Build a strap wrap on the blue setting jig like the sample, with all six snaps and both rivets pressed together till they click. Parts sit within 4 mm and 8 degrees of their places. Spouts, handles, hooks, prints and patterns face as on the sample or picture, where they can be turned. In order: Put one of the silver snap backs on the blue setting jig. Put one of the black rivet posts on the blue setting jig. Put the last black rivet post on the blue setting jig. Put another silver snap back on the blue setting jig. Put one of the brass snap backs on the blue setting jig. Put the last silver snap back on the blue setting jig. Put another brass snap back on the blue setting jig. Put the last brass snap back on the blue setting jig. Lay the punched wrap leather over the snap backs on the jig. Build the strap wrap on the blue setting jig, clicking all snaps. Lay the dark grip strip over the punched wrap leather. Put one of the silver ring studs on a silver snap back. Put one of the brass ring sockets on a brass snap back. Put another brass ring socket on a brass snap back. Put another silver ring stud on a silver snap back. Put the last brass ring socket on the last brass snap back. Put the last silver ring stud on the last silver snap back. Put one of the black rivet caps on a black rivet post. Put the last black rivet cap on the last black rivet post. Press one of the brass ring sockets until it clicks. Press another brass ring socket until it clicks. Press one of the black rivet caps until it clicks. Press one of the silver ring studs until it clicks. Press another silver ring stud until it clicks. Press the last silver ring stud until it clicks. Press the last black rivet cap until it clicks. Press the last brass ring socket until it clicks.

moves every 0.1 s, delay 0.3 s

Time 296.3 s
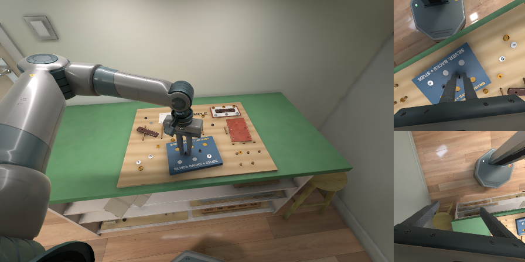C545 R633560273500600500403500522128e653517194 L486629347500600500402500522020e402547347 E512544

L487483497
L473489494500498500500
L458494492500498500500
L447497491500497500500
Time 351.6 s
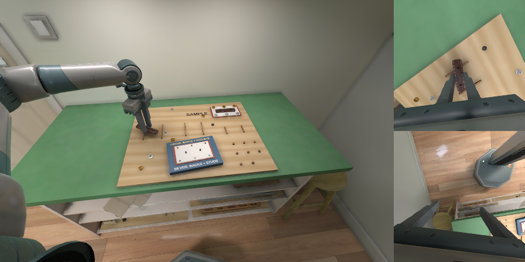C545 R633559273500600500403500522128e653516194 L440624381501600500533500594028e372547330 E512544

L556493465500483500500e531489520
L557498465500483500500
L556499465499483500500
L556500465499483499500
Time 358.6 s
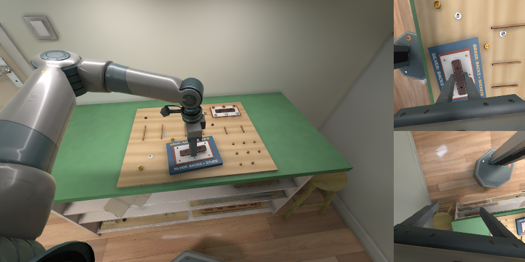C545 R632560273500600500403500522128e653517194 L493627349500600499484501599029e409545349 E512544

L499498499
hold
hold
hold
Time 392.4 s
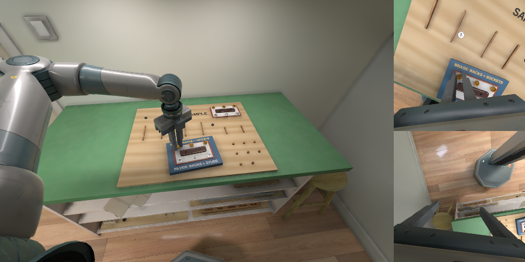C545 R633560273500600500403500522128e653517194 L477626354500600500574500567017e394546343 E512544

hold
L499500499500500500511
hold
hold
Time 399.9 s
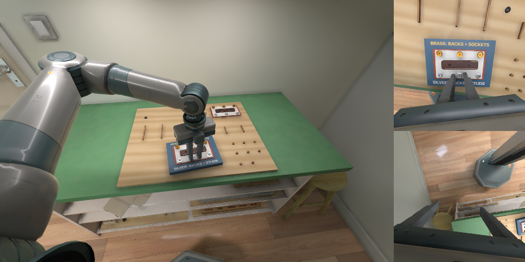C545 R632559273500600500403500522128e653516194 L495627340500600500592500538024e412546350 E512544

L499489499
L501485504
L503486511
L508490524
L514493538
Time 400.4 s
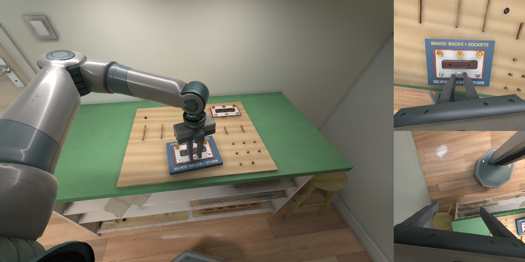C545 R632559273500600500403500522128e653516194 L495624340500600500592500538024e412545350 E512544

L519495549
L521497555
L521498556e526501505
L521499556e529501505
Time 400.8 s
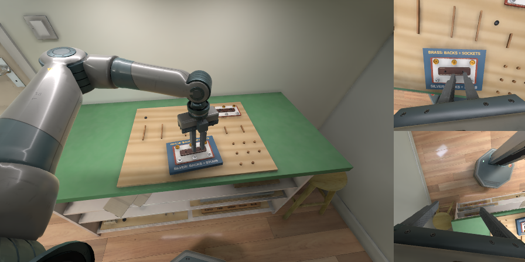C545 R633559273500600500403500522128e653516194 L499621350500600500592500538024e414544350 E512544

L521500557e533504505
L521501557e537508505
L520505555e537509503
L519508551e539509502
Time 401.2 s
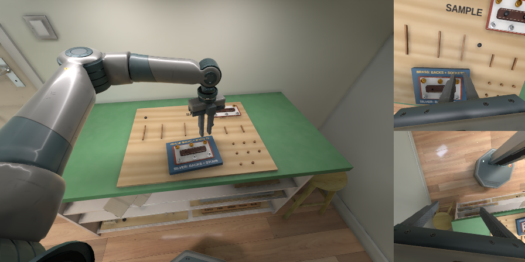C545 R632559273500600500402500522128e653516194 L507621370500600499592501538024e423544352 E512544

L515512541
L511515529
L505514517
L502509508
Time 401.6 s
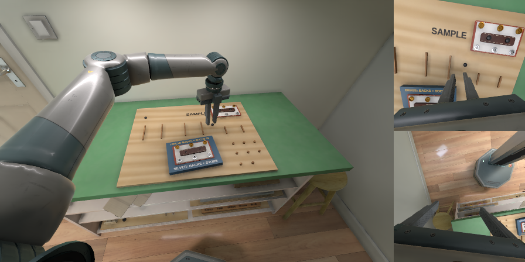C545 R632559273500600500402500522128e653516194 L515623389500600499592501538024e436547353 E512544

hold
hold
L499499499
hold
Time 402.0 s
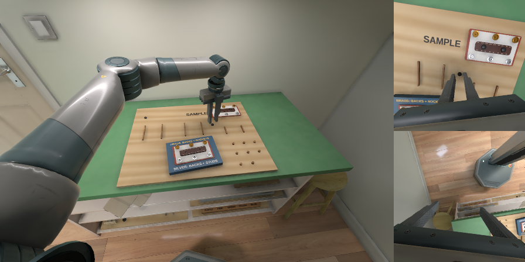C545 R632559273500600500403500522128e653516194 L517627395500600500592500538024e443551353 E512544

L499503499
L499511499
L499515499
L499514500
L500508500
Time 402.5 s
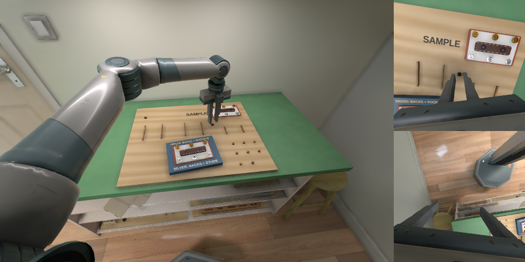C545 R632559273500600500403500522128e653516194 L517627395500600500592500538024e443551353 E512544

hold
hold
hold
L498499499500500500476
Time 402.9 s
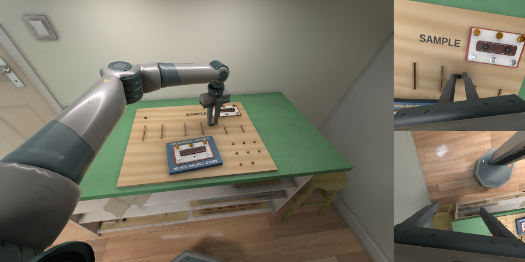C545 R632559273500600500403500522128e653516194 L517632395500600500592500538024e444554353 E512544

hold
hold
hold
L499498499
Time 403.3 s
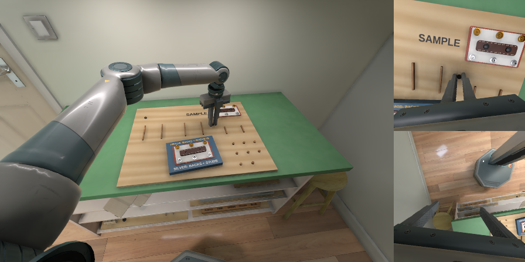C545 R632559273500600500403500522128e653516194 L517633395500600500592500538013e444554353 E512544

L499492499
L499484498
L497469492
L493457482e485474499
L487456467e473471498
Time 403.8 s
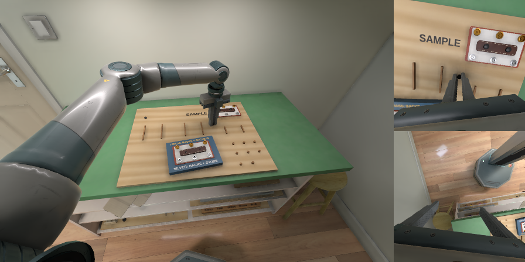C545 R632559273500600500403500522128e653516194 L517631395500600500592500538012e444554353 E512544

L482464454e466474497
L478480445e465485497
L477490442e465490496
L477498441
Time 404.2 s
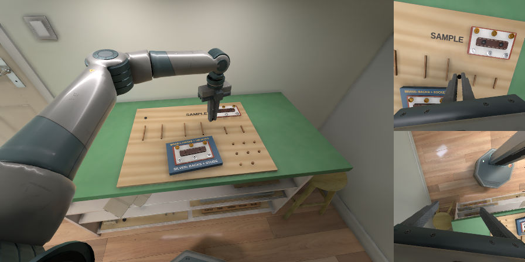C545 R632560273500600500403500522128e653516194 L515618388500600501592500538012e438546353 E512544

L478500442
L479502445
L481503451
L486504463
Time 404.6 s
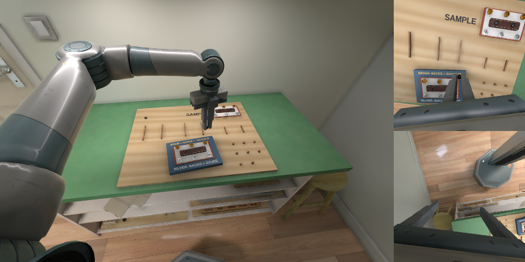C545 R632560273500600500403500522128e653517194 L507615368500600501592499538012e425541352 E512544

L490505475
L495504486e496499499
Le500499500
hold
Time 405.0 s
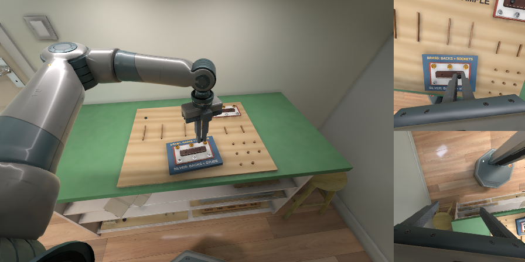C545 R632560273500600500403500522128e653517194 L501616353500600501592500538012e417541351 E512544

hold
hold
hold
hold
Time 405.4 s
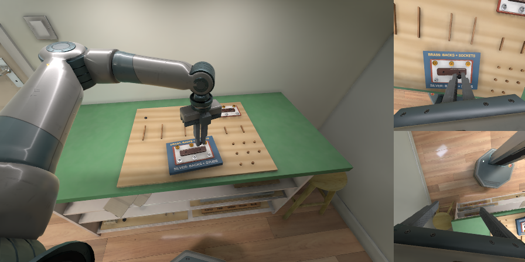C545 R632560273500600500403500522128e653517194 L500617350500600500592500538012e416541350 E512544

L499509500
L499518501
L499523501
L499519500500500499500
L499513500
L499508499
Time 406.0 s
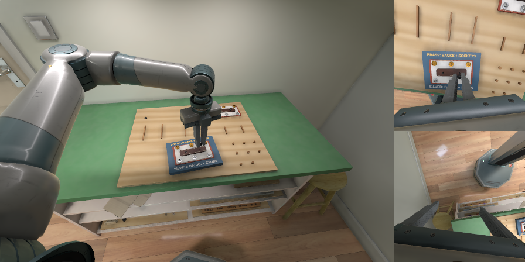C545 R632560273500600500403500522128e653517194 L500619350500600500592500538012e416543351 E512544

hold
hold
hold
L499500499500500500512
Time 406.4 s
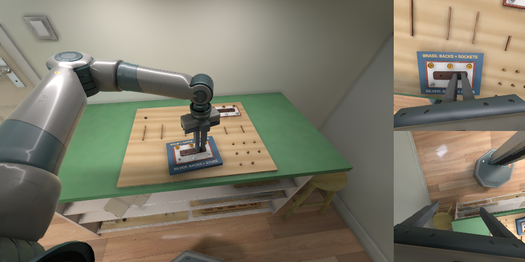C545 R632560273500600500403500522128e653517194 L500625351500600500592500538012e416547351 E512544

hold
hold
hold
L499495500
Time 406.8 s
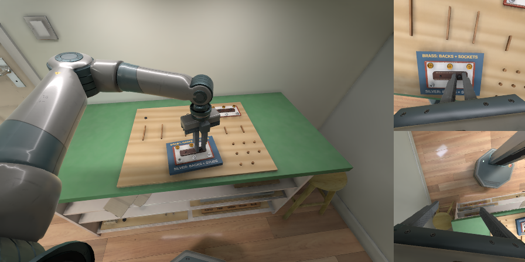C545 R632560273500600500403500522128e653517194 L500626351500600500592500538024e416547351 E512544

L499489500
L496485502
L490485507
L479489515
L466492526e472496492
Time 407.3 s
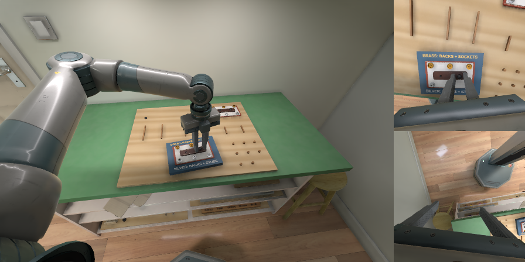C545 R632560273500600500403500522128e653517194 L500625351500600500592500538024e416546351 E512544

L457495533e465497489
L453497537
L452498538
L452498538
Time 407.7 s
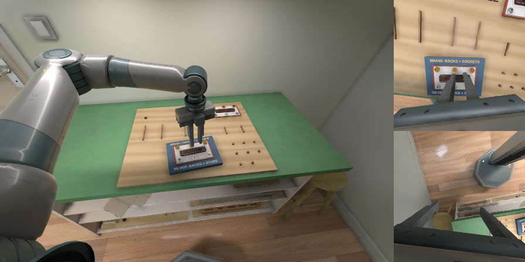C545 R632560273500600500402500522128e653517194 L494620356500600500592500538024e410544349 E512544

L452499538
L452500538e474503488
L451500538e478501489
L451499538e481500490
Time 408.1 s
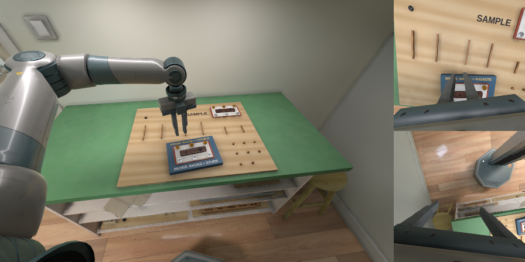C545 R633559273500600500403500522128e653517194 L478619370500600499592500538024e397545345 E512544

L452499538
L452499538
L451501538
L452502538
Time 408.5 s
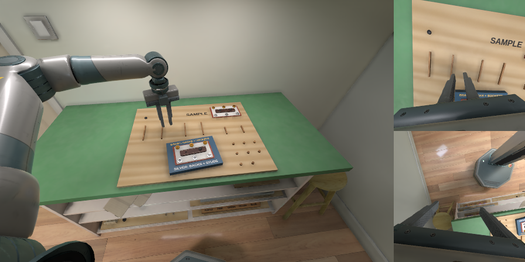C545 R633560273500600500403500522128e653517194 L461620384501600499592500538024e388545340 E512544

L454505536e497503498
L457509533
L465513527
L475518519
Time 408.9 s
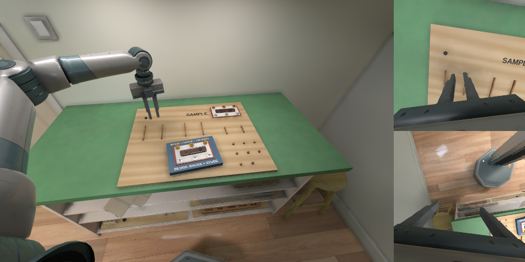C545 R633560273500600500403500522128e653517194 L444620398501600499592500538024e384547338 E512544

L486517511
L493510505
hold
hold
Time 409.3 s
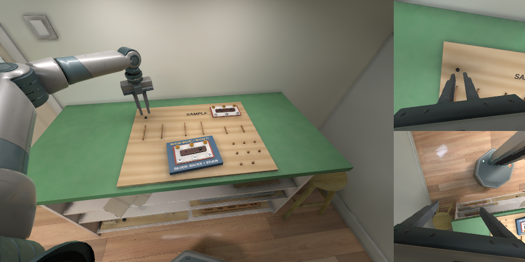C545 R633559273500600500403500522128e653516194 L431624408501600499592500538024e384549338 E512544

hold
hold
L500507500
L501514500
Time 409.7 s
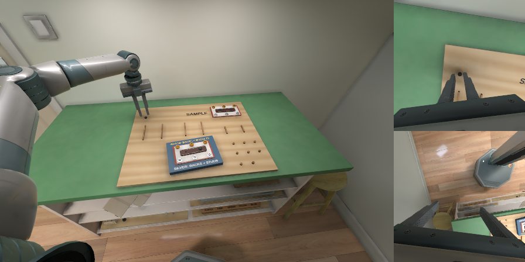C545 R633559273500600500403500522128e653516194 L429627410500600500592500538024e384550338 E512544

L501516500
L500512500
hold
hold
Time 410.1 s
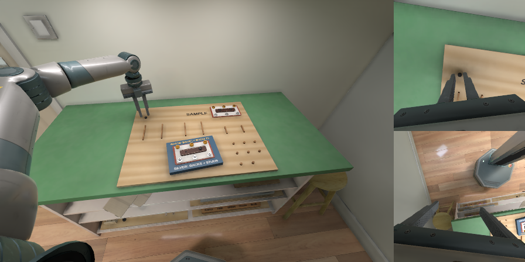C545 R633559273500600500402500522128e653516194 L429629410500600500592500538024e384552338 E512544

hold
L500499499501500500476
hold
hold
